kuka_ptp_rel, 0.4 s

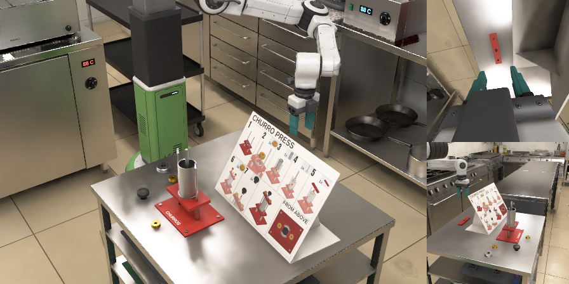R joints -71 76 101 108 -73 -85 -40, 714 99 1042, 0 0 -100, 1 -100 0, 54. Torso joints 606. Base. Camera 1837 -976 1949, -71 46 -53, 55 83 -1

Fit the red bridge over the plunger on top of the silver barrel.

PTP_REL {A1 -0.16, A2 -7.04, A3 7.38, A4 -8.55, A5 7.28, A6 7.93, A7 4.19}
